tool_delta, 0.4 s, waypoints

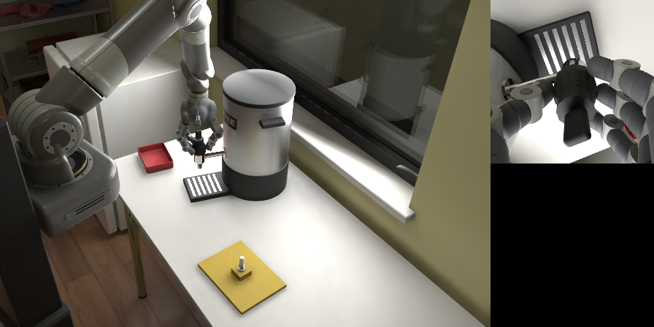R -122 967 1359, 0 100 0, -100 0 1, 41, tips 0 -30 176, 30 23 177, 0 34 179, -30 23 177. Camera 1163, 2 61 79, 100 -3 0

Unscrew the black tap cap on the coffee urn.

R502501502503499501504t500498500i500501500m500503500r500503500
